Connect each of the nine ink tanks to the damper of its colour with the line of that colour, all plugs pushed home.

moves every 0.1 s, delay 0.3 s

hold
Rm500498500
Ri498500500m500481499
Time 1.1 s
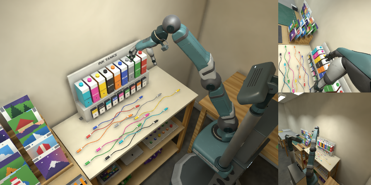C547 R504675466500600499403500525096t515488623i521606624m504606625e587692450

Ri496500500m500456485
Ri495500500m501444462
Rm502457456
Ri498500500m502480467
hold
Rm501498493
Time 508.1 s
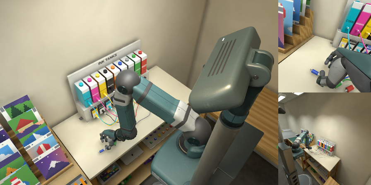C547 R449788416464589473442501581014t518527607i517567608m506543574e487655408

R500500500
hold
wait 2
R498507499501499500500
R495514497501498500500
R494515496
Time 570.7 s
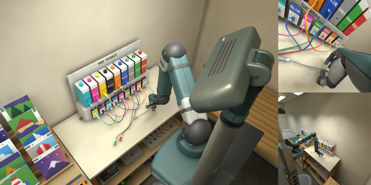C547 R520788487498600500475500597014t517527606i517567608m506543574e536649448

R479491488501489497500
R478496487501489497500
R479503487501489497500
R480508488501490497500
R481514489501491498500
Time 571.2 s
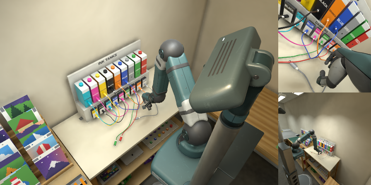C547 R511780482503600502458499591014t517527606i517567608m506543574e531641441

R484519491502492498500
R489520493501494499500
R492518495500497499500
R496514498500498500500
R498510499
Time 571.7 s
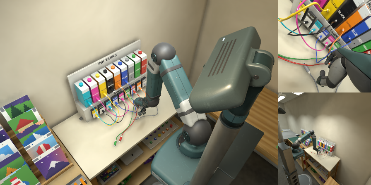C547 R501785476508600506442500581014t517527606i517567608m506543574e523645441

R499505500
R500501500
hold
hold
R500500500500503502500
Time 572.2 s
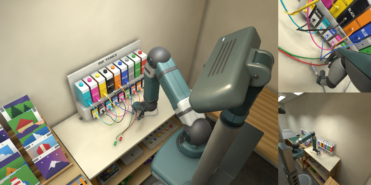C547 R499792475509599506439500579014t517527606i517567608m506543575e520651443

R500500499499506504500
R501500498498508505500
R502501497498510507500
R502501497497511508500
R502501497497512509500
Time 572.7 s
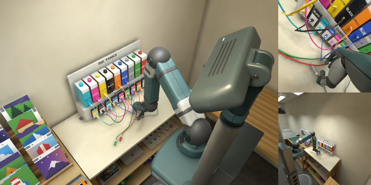C547 R499792475506600505442499582014t517527606i517567608m506543574e520652443

R501500497497513510500
R501501497497513510500
R502501496497512509500
R502501496497511509500
R501502497497511509500
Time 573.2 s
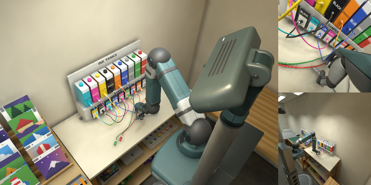C547 R499792473490600501462496592014t517527606i517567608m506543575e520653444

R501502497497511509500
R500502497497511509500
R500503496497510509500
R500503496498509508500
R500503497498507506500
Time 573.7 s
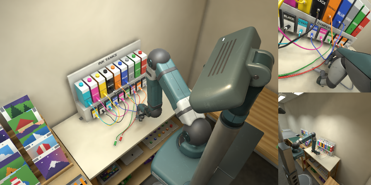C547 R499793471473596499484496599014t517527606i517567608m506543574e520656446

R499505497498504504500
R498506498499502502500
R498508499
R498510499
R498509499
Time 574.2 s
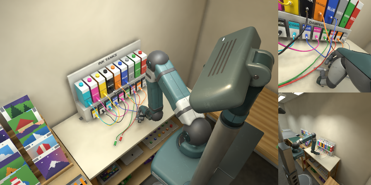C547 R498795469460592500499500600014t517527606i517567608m506543574e519660447

R498506500
R499504500500500500500
hold
R499503500
hold
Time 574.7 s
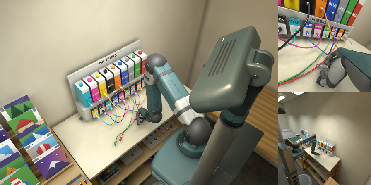C547 R497799469459591499499500600014t518527606i517567608m506543574e518664449

hold
Rt500504501i500496501
hold
Ri501495500
Rt500503500i501495500
Ri501495500
R500503500t499498500i500495500
Ri500496500
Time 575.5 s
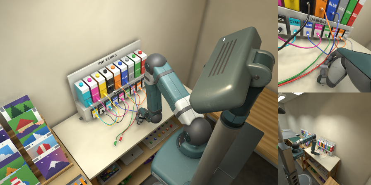C547 R497799469459591499499500600009t518530606i518563608m506543574e517664448

Ri500496501
Ri500496501
Rt499498501i500496501
Ri500496501
Rt499500500i500499500
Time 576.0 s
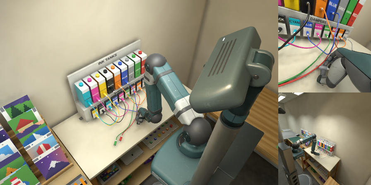C547 R497799469459591500499500600006t518529606i519557607m506543575e517665449

Rt500505499i501496498m500500498
Rt501510497i502492495m500500497
Rt501513495i502489493m500500497
Rm500500497
Rt500512494i501487493m500500497
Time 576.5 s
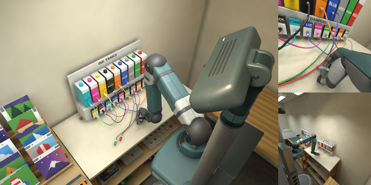C547 R497799469459591499499500600004t518530606i519555607m506543574e517665449

Rm500500497
Rm500500497
hold
Rt500512494m500500497
hold
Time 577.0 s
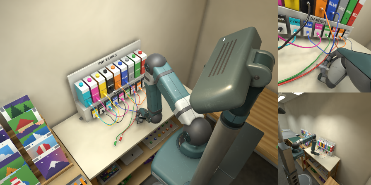C547 R497799468459591499499500600001t519533606i520555608m506543569e517665448

Ri502486492m500500497
hold
hold
R500503500500500500500m500501498
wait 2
R502502501
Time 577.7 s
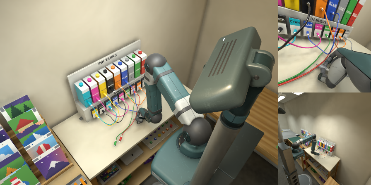C547 R497799468459591500499500600001t519533606i519555607m506544564e517665448

R505501502500501500500
R509499502500502500500
R513497502500503500500
R515493501500504500500t500510494i503488493m500501500
R515489499500504500500t499506496i502491496
R514486497500503500500t499505497i501492497
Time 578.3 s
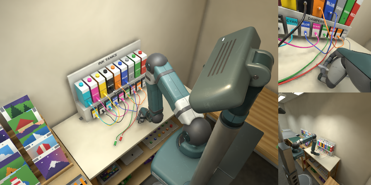C547 R499799469459591500501500600001t519533607i519555608m506544563e519664449

R511485497500502500500
R507487498500502500500i501492495
R504490499
R502494500
R501497500
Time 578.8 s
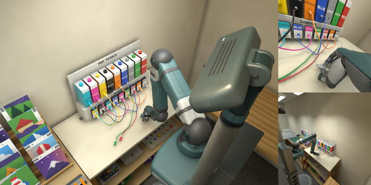C547 R507792468459591503507500600002t519533607i518555609m506545563e524659449

hold
R500500500
hold
R500499501499501500500
R501495502498502501500
R502491504497505502500
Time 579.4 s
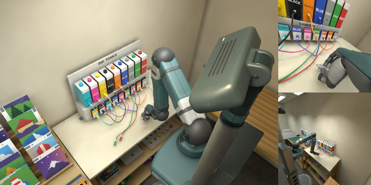C547 R508789468459591503508500600002t519533607i519555609m506545563e525655448

R503488506496507503500
R504485508494508503500
R504481509493509503500
R504478510493510504500
R504475511493510504500
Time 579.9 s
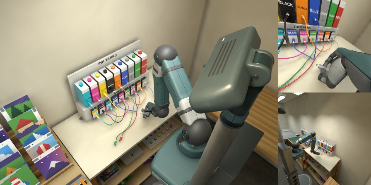C547 R508785470456590502515506599002t519533607i519555609m506545563e527651446

R504472512493511504500
R504469511493511504500
R504469511493511504500
R504471512493512504500
R503475514493512504500
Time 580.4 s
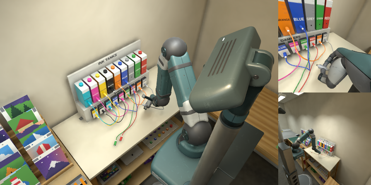C547 R510771476449586499533521592002t519533607i519555609m506545563e534636438

R502480515493511504500
R501486516493511503500
R501492518493512503500
R499495520493512504500
R497497522493512503500t500505497i502491495
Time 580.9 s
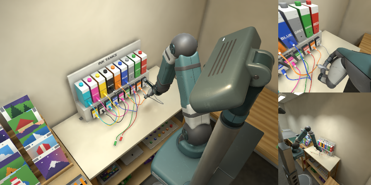C547 R511758483442582500550535579002t519533607i519555609m506545563e540625427

R496497525493512503500
R494498527494511503500
R490500528495509502500t500506496i502489493
R485502528495507502500t500508496i502488493
R484505525497504501500t500509495i502487492
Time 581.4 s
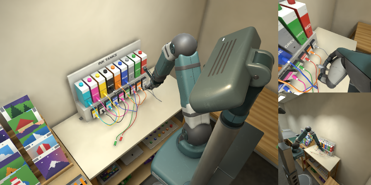C547 R509755495437578503563549560002t519533607i519555609m506545563e540626429

R485510521499502501500t501511494i503486491
R488511515t501512493i503485490
R492509511500500500500t501511494i503487491
R495506506t500507496i502490494
Rt500504497i502492495
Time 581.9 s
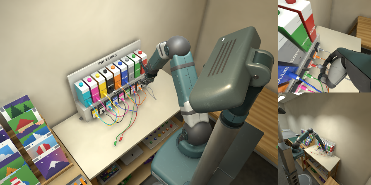C547 R502758508435576503567554551002t519533607i519555609m506545563e536634436

R500500500500500500500
hold
hold
hold
R496500507498498498500
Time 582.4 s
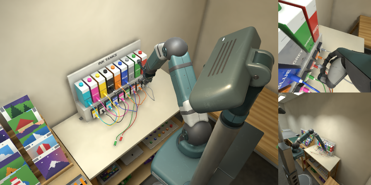C547 R500760511435576503566555551002t519533607i520555609m506545563e535637439

R491500513496496497500
R488501516
R488501515499500500500t500506497i500490494
R489500512499500500500t500504498i500491495
R490500510
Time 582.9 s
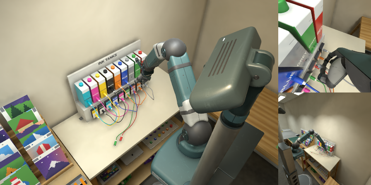C547 R497760514437578498566555551002t519533607i521555609m506545563e534639441

R493501508t500505497
R495500506
R497499504
R498498501
R499497501
